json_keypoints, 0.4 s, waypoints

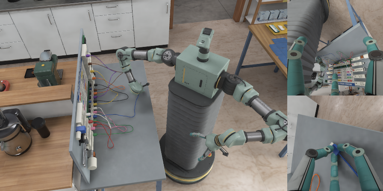R 38 -497 17, -62 -34 -71, 62 34 -71, 14, tips 0 -13 147, 15 6 148, -15 5 148. L 383 231 285, -2 -53 -85, 88 39 -27, 142, tips 0 82 147, 71 -41 147, -71 -41 147. Base. Camera 1109 422 1491, -52 -43 -74, -61 80 -4
{"right": {"points": [113.2, -456.2, 102.3, 28.0, -502.4, 29.5, 49.0, -491.0, 5.5], "thumb": [0.0, -12.6, 147.1], "index": [15.4, 5.7, 147.5], "middle": [-14.9, 5.5, 147.7]}, "left": {"points": [385.8, 294.3, 387.2, 454.3, 262.4, 263.7, 311.7, 199.0, 307.3], "thumb": [0.0, 82.0, 146.6], "index": [71.1, -41.0, 146.5], "middle": [-71.1, -41.0, 146.5]}, "base": [0.0, 0.0, 0.000]}

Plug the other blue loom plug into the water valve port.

{"right": {"points": [112.0, -457.5, 99.1, 29.0, -502.4, 23.8, 45.7, -493.2, 4.7], "thumb": [0.0, 7.8, 132.3], "index": [-14.6, -8.4, 124.0], "middle": [15.1, -8.6, 123.2]}, "left": {"points": [385.7, 293.7, 387.4, 454.2, 261.8, 263.9, 311.5, 198.4, 307.5]}}
